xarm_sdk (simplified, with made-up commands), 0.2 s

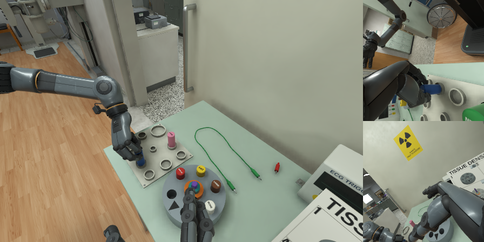R 491 -121 280, 11 95 -29, 99 -9 11, 96, tips 17 -13 122, 29 106 123, 6 107 125, -18 107 121. L 505 180 71, 44 -18 -88, 42 91 2, 19, tips 17 -26 124, 25 -62 125, 6 -61 125, -13 -40 65. Base. Camera 489 -230 554, 29 68 -67, 91 -41 -2
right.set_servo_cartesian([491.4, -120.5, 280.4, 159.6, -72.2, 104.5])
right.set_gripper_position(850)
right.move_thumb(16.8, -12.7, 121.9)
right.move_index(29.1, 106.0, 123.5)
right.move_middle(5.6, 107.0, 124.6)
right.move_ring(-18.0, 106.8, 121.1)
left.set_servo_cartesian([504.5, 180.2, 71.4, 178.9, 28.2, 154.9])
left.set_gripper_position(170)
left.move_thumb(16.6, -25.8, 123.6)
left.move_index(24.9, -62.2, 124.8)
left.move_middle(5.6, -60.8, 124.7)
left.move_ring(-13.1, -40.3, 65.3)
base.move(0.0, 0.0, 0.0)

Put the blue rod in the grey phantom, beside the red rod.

right.set_servo_cartesian([491.2, -120.6, 280.5, 159.6, -72.2, 104.5])
left.set_servo_cartesian([504.6, 180.1, 71.5, 178.9, 28.2, 155.0])
left.set_gripper_position(30)
left.move_thumb(20.6, -61.8, 108.6)
left.move_index(22.9, -43.2, 117.7)
left.move_middle(5.6, -45.4, 116.8)
left.move_ring(-13.1, -40.3, 62.3)
